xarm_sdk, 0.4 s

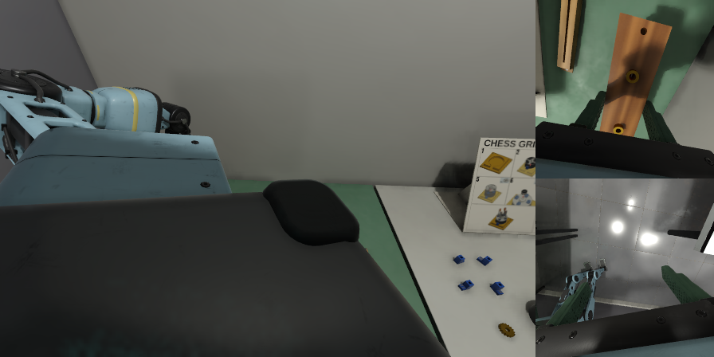R 351 -508 434, 0 0 -100, 0 -100 0, 110. L 40 723 135, 0 0 -100, 32 95 1, 57. Base. Head 70 40. Camera 78 80 624, 26 72 -64, 94 -34 0
right.set_servo_cartesian([350.6, -507.6, 433.6, 179.9, -0.1, -0.1])
right.set_gripper_position(850)
left.set_servo_cartesian([40.4, 722.8, 134.8, 179.7, 0.2, 161.5])
left.set_gripper_position(443)
base.move(0.0, 0.0, 0.0)
head.move(69.9, 40.1)

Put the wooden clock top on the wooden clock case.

right.set_servo_cartesian([350.3, -508.1, 434.0, 179.9, -0.1, -0.1])
left.set_servo_cartesian([43.9, 732.4, 134.0, 179.5, 0.1, 161.5])
left.set_gripper_position(368)
base.move(0.0, -0.1, 0.0)
